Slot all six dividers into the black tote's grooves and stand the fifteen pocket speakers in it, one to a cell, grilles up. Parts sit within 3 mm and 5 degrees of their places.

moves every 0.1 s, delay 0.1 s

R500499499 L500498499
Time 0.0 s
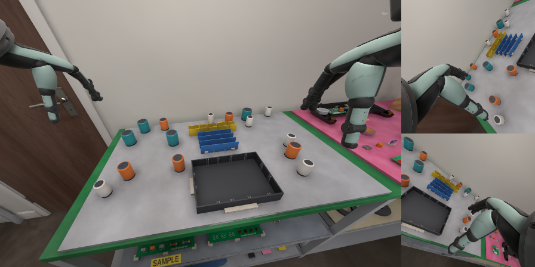C536 R544531294500600500513500599081t513490603i518589604m503590605e608511248 L435531314500600500487500401081t513510603i518411604m503410605e378530262 E509521

E490507
E465523
R501498498 L501499498 E435543
E414557
E414557
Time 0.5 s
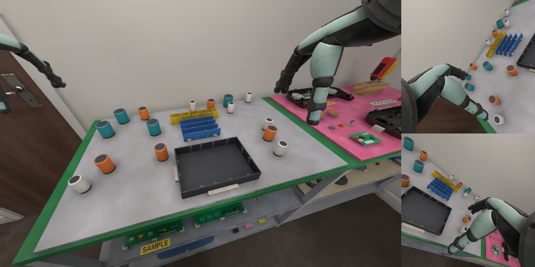C543 R533528301500600500497500600081t513490603i518589604m503590605e604509266 L422528303500600500503500400081t513510603i518411604m503410605e374527243 E499527

E435543
hold
hold
hold
hold
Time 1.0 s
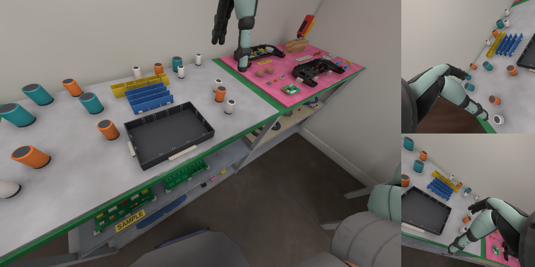C552 R512525308500600500471500596081t513490603i518589604m503590605e589505294 L405525281500600500529500404081t513510603i518411604m503410605e375524210 E483537

hold
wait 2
B500498503
B500493511
B500485522
B500477533
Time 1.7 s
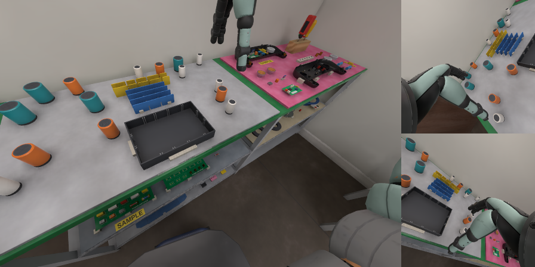C552 R512525308500600500471500596081t513490603i518589604m503590605e590505293 L405525281500600500529500404081t513510603i518411604m503410605e375524211 E483538

B501471543
B501465552
B501460560
B502456567
B503452572
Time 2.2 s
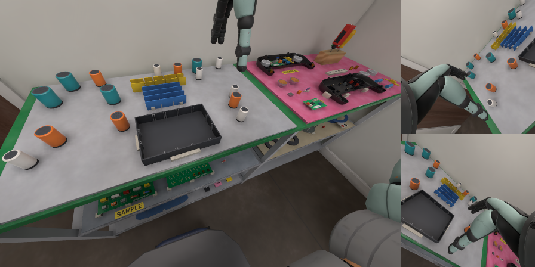C552 R512525309500600500471500596081t513490603i518589604m503590605e590505292 L405525281500600500529500404081t513510603i518411604m503410605e373524213 E483538

B503450575
B503448577
B503448577
B502449576
B502451573
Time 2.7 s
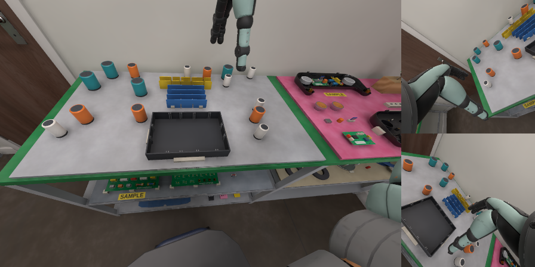C552 R512525309500600500471500596081t513490603i518589604m503590605e589505291 L405525281500600500529500404081t513510603i518411604m503410605e372524214 E483538

B502454569
B502458563
B502463555
B501469547
B501476537
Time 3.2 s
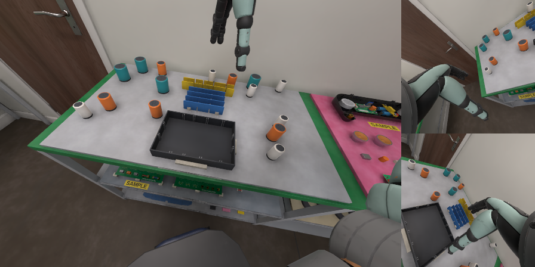C553 R512525309500600500471500596081t513490603i518589604m503590605e588505294 L405525281500600500529500404081t513510603i518411604m503410605e374524210 E483538

B500482527
B500489516
hold
hold
hold
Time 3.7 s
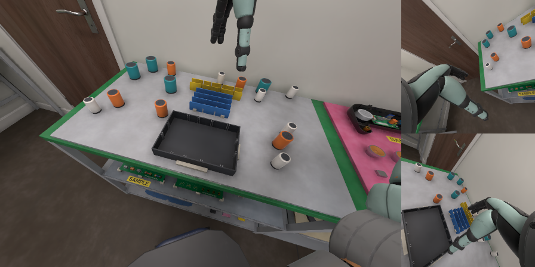C553 R512525308500600500471500596081t513490603i518589604m503590605e589505294 L405525281500600500529500404081t513510603i518411604m503410605e374524210 E483538

hold
hold
hold
hold
hold
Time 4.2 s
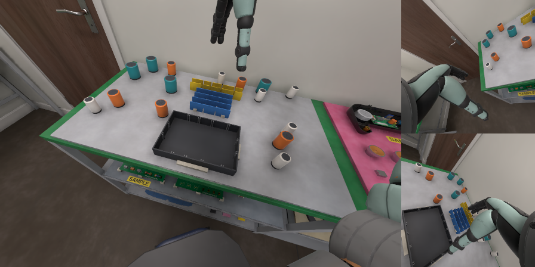C553 R512525308500600500471500596081t513490603i518589604m503590605e589505294 L405525281500600500529500404081t513510603i518411604m503410605e375524210 E483538

R503507512500502500500t500501500i500499500m500499500 L501508511500497500500t500499500i500501500m500501500
R505516526500505500500t500506501i500494501m500493500 L501519523500495500500t500494501i500506501m500507500
R507523537500507500500t500511501i500489501m500488500 L501527534500493500500t500489501i500511501m500512500
R509526542500508500500t500515501i500486501m500488500 L501530539500491500500t500485501i500514501m500512500
R509527543501508500500t500513500i500488500m500488500 L502532540501491501500t500487500i500512500m500512500
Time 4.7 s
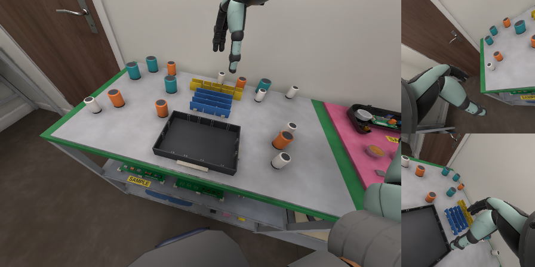C552 R514533321500600499478501598070t513498604i518580605m503581605e591509296 L404535292500600499538499407071t513502604i518420605m503419605e374527217 E483538

R509526543501508500500t500511500i500489500m500488500 L502532539501491501500t500489500i500511500m500512500
R509527543501508500500t500512500i500489500m500488500 L501532539501491500500t500496500i500502500m500503500
R509527543501508500500t500513500i500488500m500488500 L501532540501491500500t501484498i500510499m500506499
R508527543501508501500t500511500i500488500m500488500 L501533540501491500500t500497500i500503500m500503500
R508528544501508501500t500510500i500494500m500489500 L501533540501490501500t500490499i500507499m500505499e514524536
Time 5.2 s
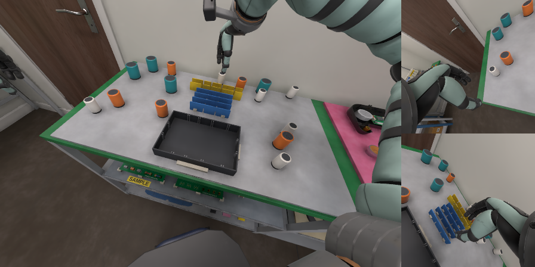C553 R518548345500600499493501600034t513516605i518562606m503563605e591518301 L405553315500600499553499415040t513485604i518434605m504431605e377535235 E483538

R509527544501508500500t500503500i500494500m500495500 L501532540501490501500t499504500i500498500m500501500
R509527544501509500500t500504500i500496500m500496500 L501532540501491500500
R508527543501509500500t500502499i500497499m500499499 L501532540501491500500
R508527543501508500500t501509498i500493498m500496499 L500531538501491501500
R508527543501508500500t500501500i500499500m500499500 L500527532501493501500
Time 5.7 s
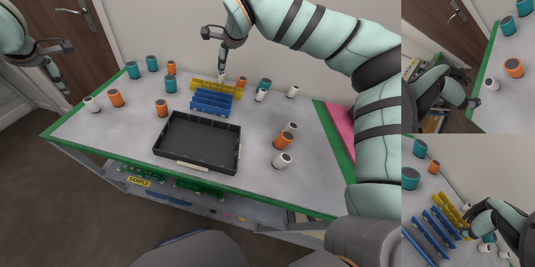C553 R522564369500600499509501600018t513524604i518554605m504554605e585527307 L405571337501600499567499426041t512487604i518433605m504433605e386546253 E483538

R508527543502508500500t500505499i500496499m500498500 L501520525501494501500
R507530540502507500500t499498501i500503501m500501501 L500510513
R506533535501507500500m500501500
R504532523501505500500i500503501m500501500 L500498498
R502529511t500499500
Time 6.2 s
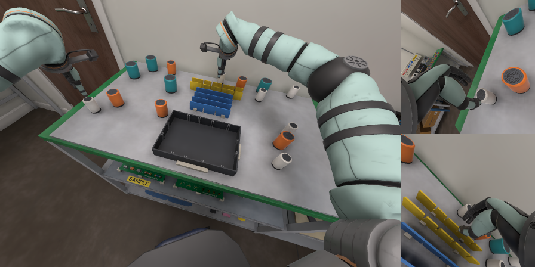C553 R526581391500600499523501597015t512526604i518553605m503554605e573537313 L405579346500600499572500431042t512487604i518433605m504433605e394551261 E483538

R500517503
hold
hold
hold
hold
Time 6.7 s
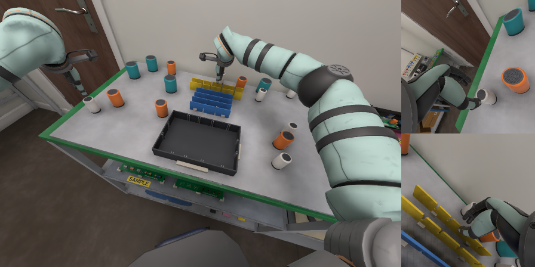C553 R526588393500600500524500597016t512525604i518554606m503554605e571542314 L405579346500600500572500431042t512487604i518433605m504433605e394551261 E483538

hold
hold
hold
R501497497 L501497498
R501496497 L501496498
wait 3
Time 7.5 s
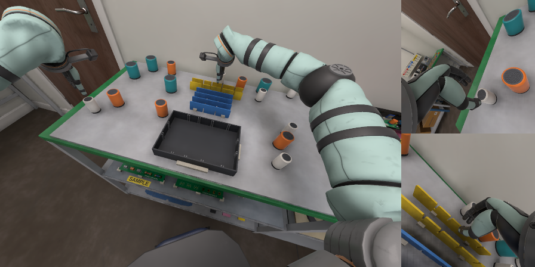C553 R526587393500600500524500597016t512525604i518554606m503554605e572542314 L405579346500600500572500431042t512487604i518433605m504433605e394550261 E483538

R500506499
R500514500
R500516500500501500500
R500514500
R500508499
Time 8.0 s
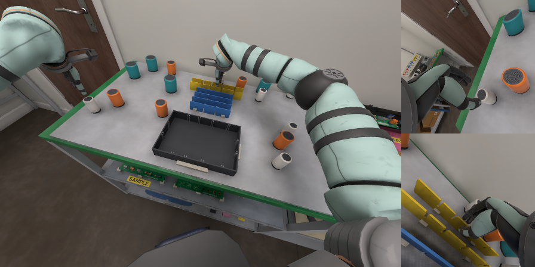C553 R526594393500600500524500597016t512525604i518554606m503554605e571544314 L405579346500600500572500431042t512487604i518433605m504433605e394550261 E483538

hold
hold
Rt500502500i500496500m500497500
Rt500505500i500494500m500495500
Ri500494500
Rt500504500i500494500m500495500
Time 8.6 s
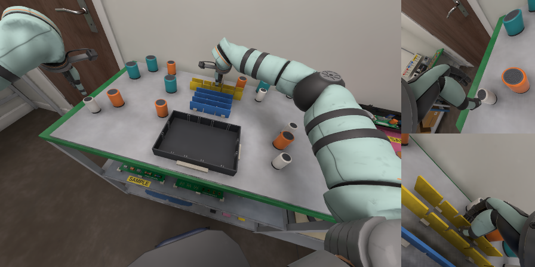C553 R526595394500600500524500597012t513527604i518551606m503551605e571546314 L405579346500600500572500431042t512487604i518433605m504433605e394550261 E483538

Rt500504500i500494500m500495500
Rt500504500i500494499m500495500
Rt500504500m500495500
Rt501505498i500495498m500499499
Rt502517493i499488495m500496497
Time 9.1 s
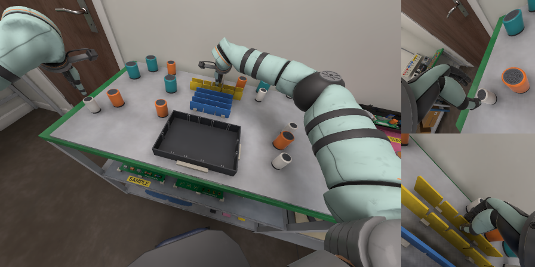C553 R526595394500600500524500597000t513531605i518544606m503544606e571546314 L405579346500600500572500431042t512487604i518433605m504433605e394550261 E483538

Rt504527486i498481491m501492495
R500496498t504529484i497479489m501491495
R500487498i496479489m501490495
R500476498
R500464498i497478488e494488500
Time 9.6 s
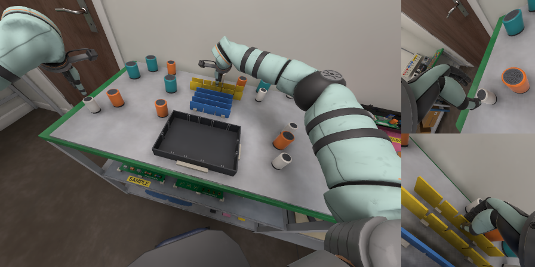C553 R526593393500600500524500597000t513534604i518543606m505544605e571544314 L405579346500600500572500431042t512487604i518433605m504433605e394550261 E483538

R499457494e496485499
R495468477496500501500
R490483459492500502500
R488492450491500502500
R488497447490500503500
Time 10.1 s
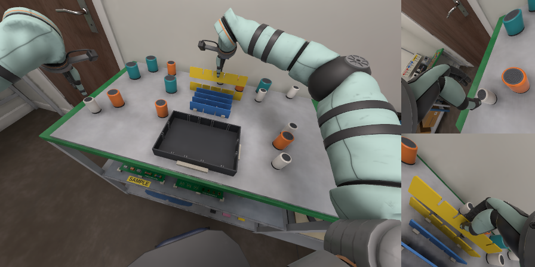C553 R524578384499600495524506597000t513534604i518543606m507544605e574536312 L405579346500600500572500431042t512487604i518433605m504433605e394550261 E483538

R488499447489500503500
R487499447489500502500i497479489m497489494
R487499447489500502500
R487499446489500503500
R487499446489500503500
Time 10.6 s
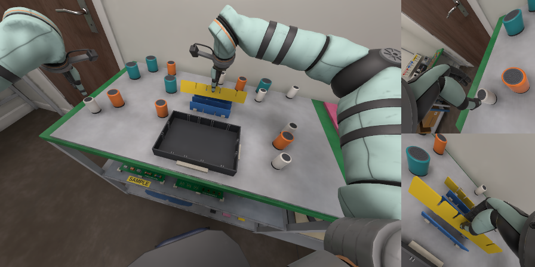C553 R516577352494597475523526594000t513534604i518543606m507544605e583531309 L405579346500600500572500431042t512487604i518433605m504433605e394550261 E483538

R487499447489501502500
R487500447488501502500t505528484m497489493e498505502
R487501449489500503500
R490508460491500502500
R493514472494500501500m501491495
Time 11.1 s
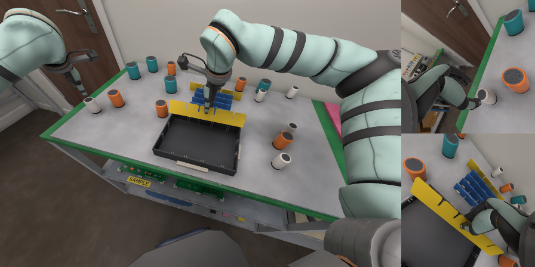C553 R509578325489590458522543587000t513534604i518543606m503544604e583533310 L405579346500600500572500431042t512488604i518433605m504433605e394551261 E483538

R497510485
hold
R500499499
R500499499499500500500m499490494
hold
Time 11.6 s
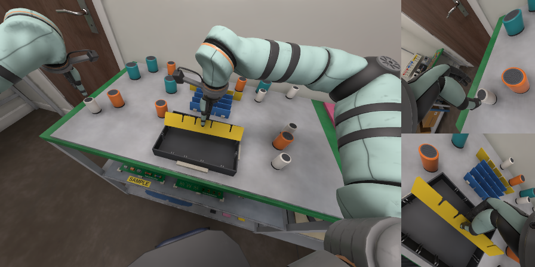C553 R508582320489589455522546586000t513534604i518543606m506544605e582535310 L405579346500600500572500431042t512488604i518433605m504433605e394551261 E483538

R500498499
hold
Rt505528485m498489494
hold
hold
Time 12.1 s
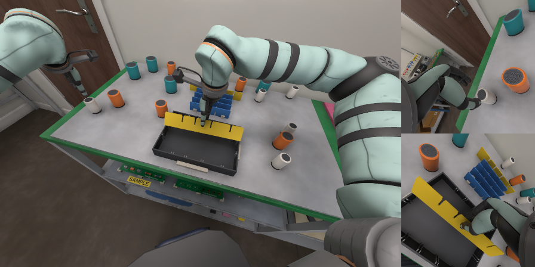C553 R508582319489588454522547585000t513534604i518543606m505544605e582535310 L405579346500600500572500431042t512487604i518433605m504433605e394551261 E483538

R502502502503502501500m499490495
R503505505506503501500
R503508509504502500500m501492495
R504510511t506528484m502494496
R503509510
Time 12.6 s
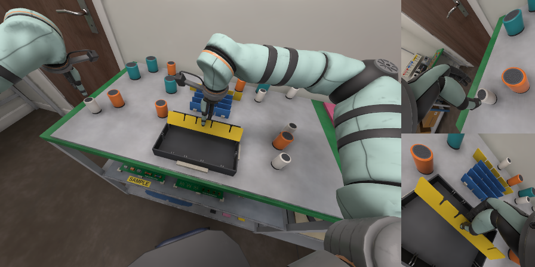C553 R509585323487590459524543587000t513534604i518543606m503544605e583536310 L405579346500600500572500431042t512488604i518433605m504433605e394551261 E483538

R503507507502500500500m501491495
R501502500508500498500
R499498493515500496500
R498498491519500496500
R498498491517500496500t505527485m499489494
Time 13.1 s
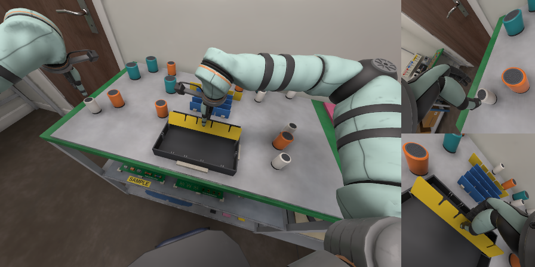C553 R509588325491596474526528593000t513534603i518543606m505544605e583536310 L405579346500600500572500431042t512487604i518433605m504433605e394551261 E483538

R498499494510500497500 L500499499
R499499498504500499500
Rm501491495
hold
R500500498501500500500
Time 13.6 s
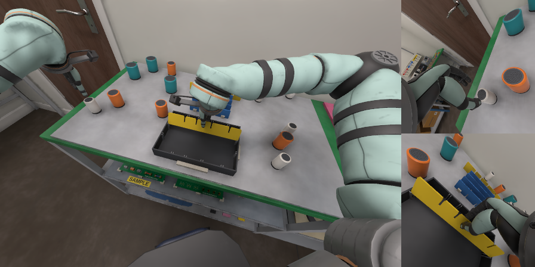C553 R509588324493599487526515595000t513534603i518543606m505544605e580533310 L405579346500600500572500431042t512487604i518433605m504433605e394551261 E483538

R500501496507500498500m499490494
R499502493514500496500
R498505492516500496500e480489503
R499508493513500497500m503493497e478486501
R500510496505500498500e487491501
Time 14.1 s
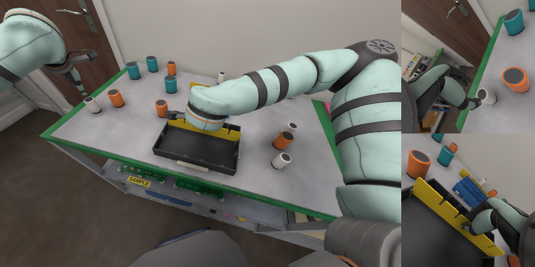C553 R509589322498600506526495596000t512534603i518543606m501544604e575529311 L405579346500600500572500431042t512488604i518433605m504433605e394551261 E483538

R500511498497500500500e497500501
R501511499494500501500i497478488m501491495e503504501
R501507500495500502500t504521490i498483492m500493496e503504500
R501503499497500501500t501508498i499494498m500498499
Rt500499500i499501500m500501500
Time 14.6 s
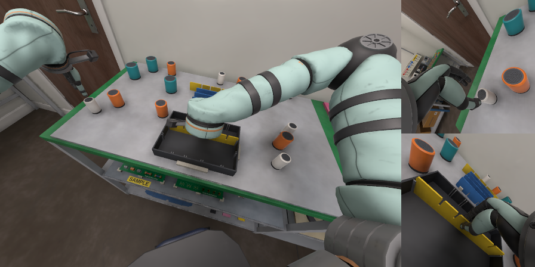C553 R508595321497600502527499596000t513534604i518543606m503544605e572528311 L405579346500600500572500431042t512488604i518433605m504433605e394551261 E483538

Ri500502500m500502501
Rt500499499i500503500m500502500
Rt500499499i500506501m500503500
Rt500496500i500509500m500506500
Rt500492500i500514499m500507500
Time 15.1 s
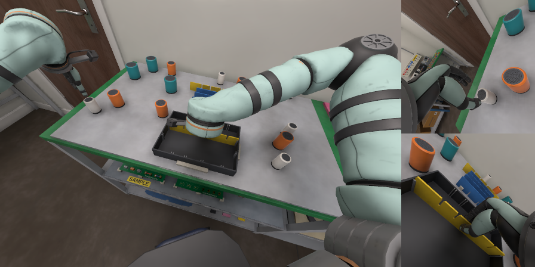C553 R508595321497600501527500596003t512530604i517545606m503547605e573528311 L405579346500600500572500431042t512488604i518433605m504433605e394551261 E483538

Rt500494500i500509498
Rt500497501i500504499m501503500
hold
hold
Ri500499500
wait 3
R500497499
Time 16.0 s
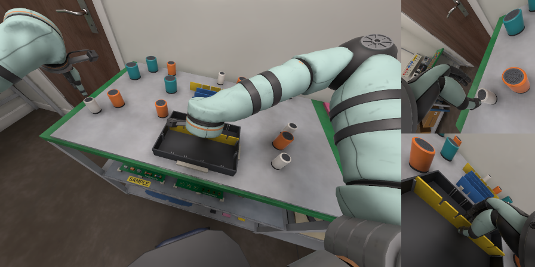C553 R508595321497600501526500596017t512524605i517554605m504554605e573528311 L405579346500600500572500431042t512488604i518433605m504433605e394551261 E483538

R500488499
R501478501
R504476511
R506479523
R510488536
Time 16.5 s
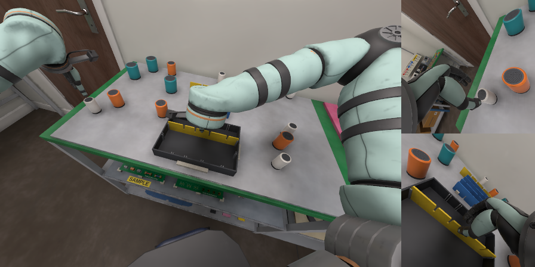C553 R509588323497600501526500596017t512524605i517554605m504554605e575524309 L405579346500600500572500431042t512488604i518433605m504433605e394551261 E483538

R512495544500499499500
R513499547
R513499548500499500500
R513499548
R512499547501499500500
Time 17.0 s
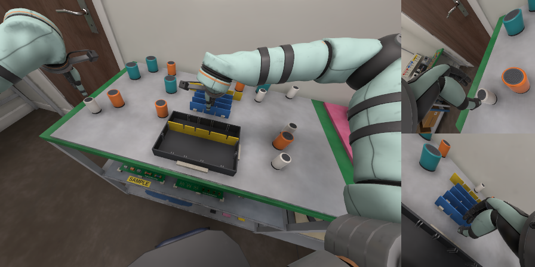C553 R515585350498600500525501597017t512524605i517554605m504554605e582527308 L405579346500600500572500431042t512488604i518433605m504433605e394551261 E483538

R512499547501499499500
R512499547501499499500
R512499548
R512500546501499500500
R510504536
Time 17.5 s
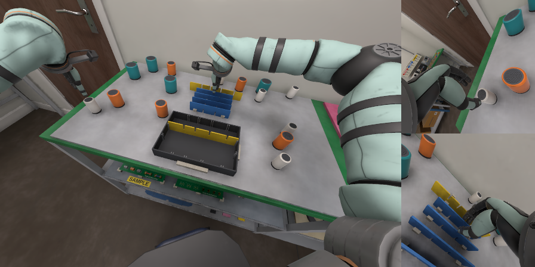C553 R521585374499600499524501597017t512525605i517554605m504554605e579531310 L405579346500600500572500431042t512488604i518433605m504433605e394551261 E483538

R507508524
R503506512
R501502503501500499500
hold
R500498498
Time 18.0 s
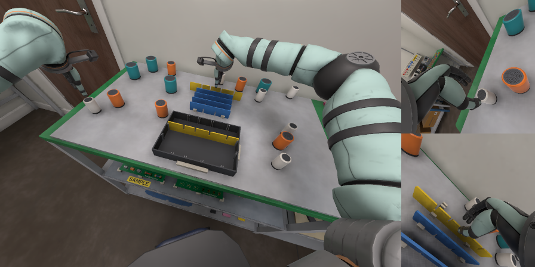C553 R524588386500600500523500597017t512525605i517554605m504554605e575535312 L405579346500600500572500431042t512488604i518433605m504433605e394551261 E483538

hold
hold
R500506499
R500513498
R500515498
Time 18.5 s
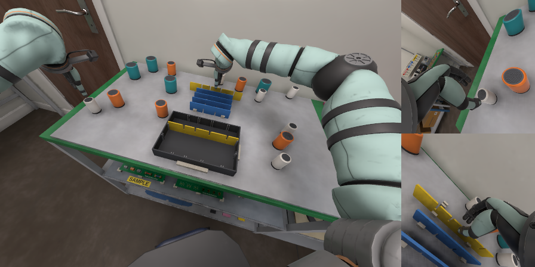C553 R524590386500600500523500597017t512525605i517554605m504554605e575535312 L405579346500600500572500431042t512488604i518433605m504433605e394551261 E483538

R500514498
R500508498
hold
hold
Rt500504500i500498500m500498500
Rt500506500i500496500m500495500
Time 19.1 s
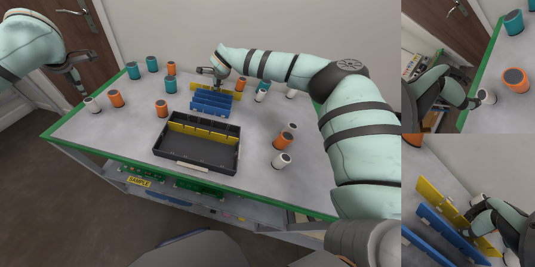C553 R524596385500600500523500597017t512525605i517554605m504554605e575538313 L405579346500600500572500431042t512488604i518433605m504433605e394551261 E483538

Rt500506500i500496500
Rt500506500i500496500m500495500
Rt500506500i500495500m500495500
Rt500506500m500495500
R500496499i500495500m500495500
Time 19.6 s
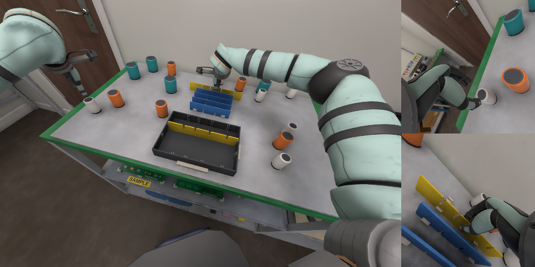C553 R524596385500600500523500597002t513533605i517548605m504547605e575538313 L405579346500600500572500431042t512488604i518433605m504433605e394551261 E483538

R500488499t500501499i500495500m500500499
R500477499t501510496i500496498m500497498
R500465498t502522490i499489494m500494496
R500460495499500500500t504532483i499483490m500490495
R496468480497500501500t504532482i499481489m501489494
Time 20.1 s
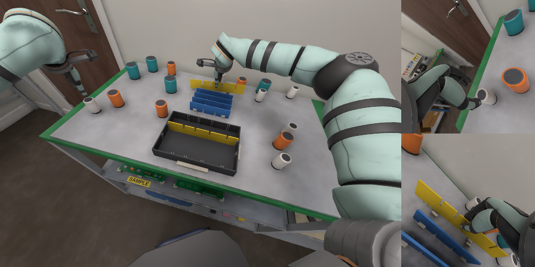C553 R524587385500600500523500597000t513535605i518545605m504546605e575534312 L405579346500600500572500431042t512488604i518433605m504433605e394551261 E483538

R491480464494501502500t505531483
R489490455492501502500
R488496452491500502500e507497497
R488499451490500502500i499481490m497489494e507498497
R488499450490500502500
